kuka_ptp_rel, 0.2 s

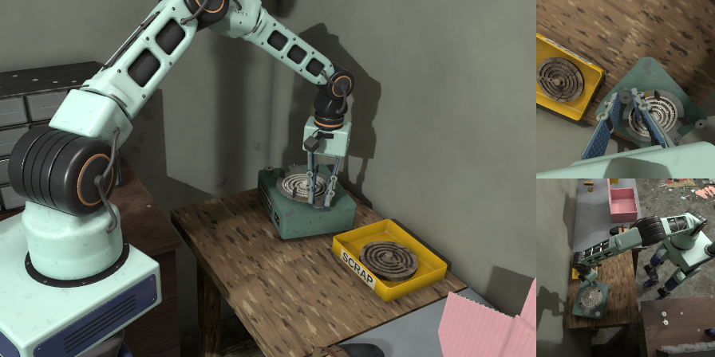R joints -16 58 -34 78 35 55 129, 622 -44 112, 0 1 -100, -42 91 1, 25. Torso joints 428. Base. Camera -310 -622 792, 68 53 -51, 64 -77 5

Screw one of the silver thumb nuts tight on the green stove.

PTP_REL {A1 0.26, A2 -0.20, A3 0.47, A4 0.12, A5 -0.41, A6 -0.27, A7 -1.64}
GRIP(40.5)
